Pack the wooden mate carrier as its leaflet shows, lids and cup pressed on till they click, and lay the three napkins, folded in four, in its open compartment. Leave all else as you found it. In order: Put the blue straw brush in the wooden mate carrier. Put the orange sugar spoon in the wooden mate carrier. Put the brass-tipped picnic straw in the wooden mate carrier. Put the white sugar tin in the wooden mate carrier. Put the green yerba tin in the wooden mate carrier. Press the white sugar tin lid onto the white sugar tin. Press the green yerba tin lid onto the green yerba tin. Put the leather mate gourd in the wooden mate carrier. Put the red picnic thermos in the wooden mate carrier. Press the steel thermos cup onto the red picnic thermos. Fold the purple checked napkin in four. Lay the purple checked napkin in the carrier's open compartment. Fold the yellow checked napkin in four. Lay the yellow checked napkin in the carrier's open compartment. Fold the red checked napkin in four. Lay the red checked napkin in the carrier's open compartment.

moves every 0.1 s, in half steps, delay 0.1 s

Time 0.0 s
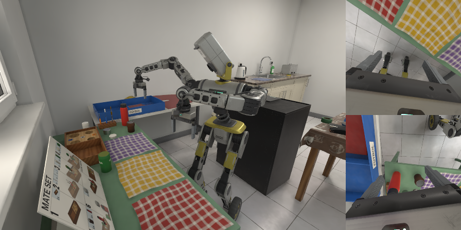C520 R432591596500600500578500437110e502522608 L513601441500600500422500563110e583555424

hold
R500500498500498500500 L506500499500502500500
R503500494500494500493 L516498499500504500500
R508498491500488500500 L531496497500506500500
R510498488500484500492 L545496496500508500500
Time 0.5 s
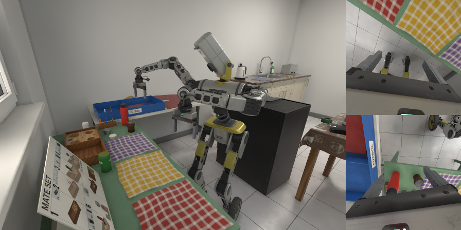C520 R432591595500600500580500439103e502522609 L516601441500600500424500565110e584555423

R513498482500478500500 L562494494500512500500
R514498476500472500492 L576494493500516500500
R517498472500468500500 L589492491500518500500
R519498471500466500492 L593492492500518498500
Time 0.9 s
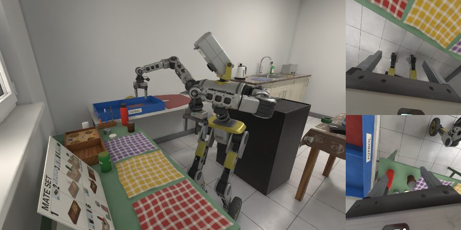C520 R436591590500600500591500458087e504522609 L533599439499600500432500573110e600556415

R521498471500466500500 L595490492500520498500
R519498473500466500491 L595490490500520498500e592494483
R519498473500466500500 L595490490500518498500
R519498471500466500492 L595490490500518498500
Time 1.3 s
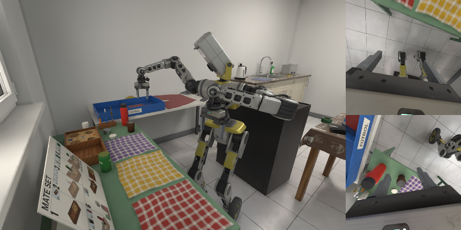C520 R439591584500600500598500479070e505522610 L551597437500600500442500581110e614556412

R519498471500466500500 L595492492502520498500
R519498471500466500492 L595492492502520500500
R521498473500466500500 L595490490500520500500
R521498471500466500492e501512508 L595490490500518498500
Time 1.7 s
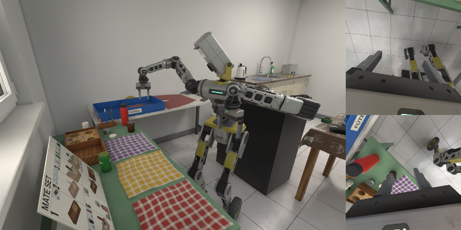C520 R444590577500600500600500508054e507522611 L574595435499600500456500590110e641557413

R519498471500466500500e499512508 L595492490500518498500
R517500470498466500492 L595492492500520498500
R519498473498466498500 L593490492500520498500
R519498473500468498496 L589490491500518500500
